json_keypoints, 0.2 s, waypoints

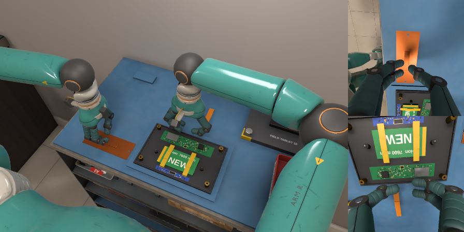R 477 4 56, -2 1 -100, 2 100 1, 23, tips 0 -21 130, 12 19 131, -12 19 131. L 369 217 62, 1 0 -100, 100 0 1, 8, tips 0 13 146, 12 -12 147, -12 -12 146. Base. Camera 64 -163 700, 55 27 -79, 41 -91 -4
{"right": {"points": [479.4, 2.1, 175.7, 476.7, -18.0, 55.5, 477.3, 25.2, 56.0], "thumb": [0.0, -21.2, 130.1], "index": [11.5, 19.1, 131.0], "middle": [-11.5, 19.1, 131.0]}, "left": {"points": [367.7, 217.5, 181.6, 382.7, 217.2, 61.8, 354.9, 217.2, 61.5], "thumb": [0.0, 13.0, 145.7], "index": [11.5, -12.1, 147.1], "middle": [-11.5, -11.7, 146.3]}, "base": [0.0, 0.0, 0.000]}

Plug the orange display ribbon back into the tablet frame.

{"right": {"points": [525.8, -14.7, 174.6, 523.9, -34.9, 54.4, 524.4, 8.5, 54.9], "thumb": [0.0, -21.5, 130.1], "index": [11.5, 19.7, 130.9], "middle": [-11.5, 19.3, 130.9]}, "left": {"points": [367.8, 217.4, 181.3, 382.6, 217.1, 61.4, 355.1, 217.1, 61.2], "index": [11.5, -11.3, 146.5], "middle": [-11.5, -11.9, 146.7]}, "base": [0.0, 0.1, 0.000]}
